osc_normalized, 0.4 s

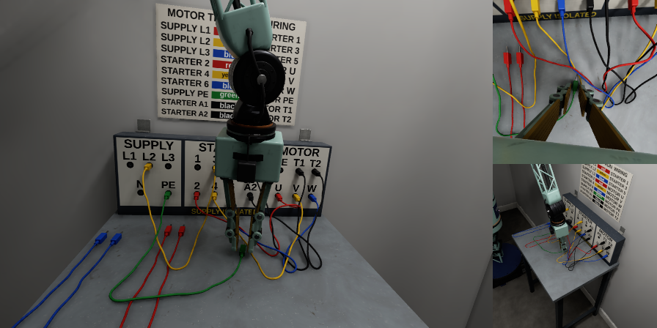R 625 -488 44, 14 3 -99, 22 -98 0, 22. Base. Camera 155 -617 337, 93 27 -24, 29 -95 7

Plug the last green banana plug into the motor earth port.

[-0.001, -0.001, -0.088, -0.013, 0.001, -0.014, 0.75, 0.000, 0.000, 0.000]
